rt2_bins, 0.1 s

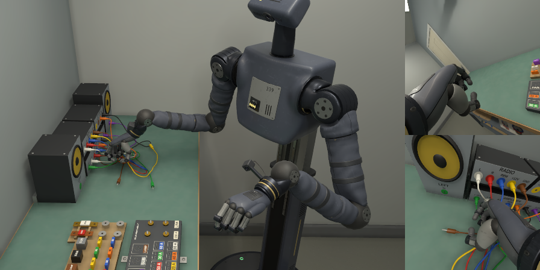R 431 -465 58, 28 25 -93, 59 -80 -4, 10, tips 17 29 106, 18 65 108, 7 44 74, -10 40 67, -21 39 59. L 528 260 264, 57 0 -82, -82 0 -57, 9, tips 18 -30 106, 18 -65 108, 7 -43 74, -10 -40 66, -21 -39 59. Base. Camera 1036 760 929, -57 -66 -48, -76 64 2

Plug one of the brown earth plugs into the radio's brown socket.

0 130 134 124 128 126 141 229 128 128 128 128 128 128 128 128 128 128 128 128 128 128 128 128 128 128 128 128 128 230 128 128 128 128 128 128 128 128 128 128 128 128 128 128 128 128 128 128
